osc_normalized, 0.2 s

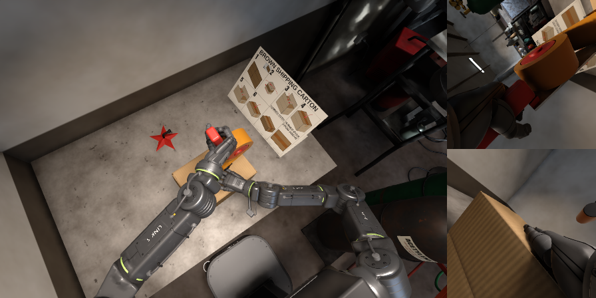R 499 -49 907, 36 22 -91, 77 48 42, 24, tips 44 87 62, 22 120 82, 4 129 86, -15 122 82, -33 105 70. L 587 -55 1263, 96 -26 -12, 25 97 -4, 0, tips 7 -20 105, 15 -28 76, 5 -25 70, -7 -21 68, -16 -23 67. Base. Camera 375 111 1821, 25 -25 -94, -53 -85 8

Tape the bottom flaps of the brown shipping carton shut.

[0.001, 0.011, 0.033, 0.017, -0.033, 0.018, 0.80, 0.000, 0.000, 0.000, 0.000, 0.000, 0.000, -0.008, 0.001, 0.001, 0.000, 0.000, 0.000, 0.000, 0.000, 0.000, 0.008, -0.091, -0.048, 0.000, 0.000, 0.000, 1.00, 0.000, 0.000, 0.000, 0.000, 0.000, 0.000, 0.000, 0.000, 0.000, 0.000, 0.000, 0.000, 0.000, 0.000, 0.000, 0.000, 0.000, 0.000]
